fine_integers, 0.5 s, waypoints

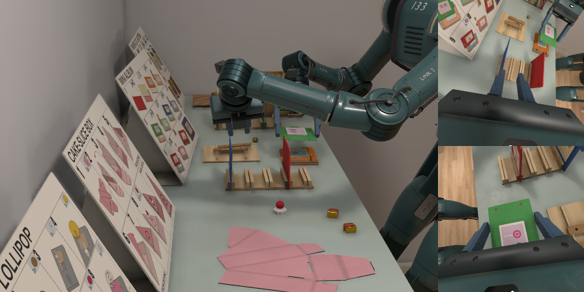R 385 -75 70, 5 65 -76, 100 -3 4, 93. L 557 200 160, -7 -71 -70, -99 -2 12, 26. Base. Camera 644 1780 597, -3 -96 -29, -100 3 -2
38492,-7492,7045,-18433,-18070,-7227,9330,55663,20035,15962,17840,-16679,6199,2601,0,0,0

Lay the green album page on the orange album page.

38203,-7890,4807,-18609,-17725,-6793,9000,57072,20303,12871,17512,-17872,7301,2601,-15,-11,-1
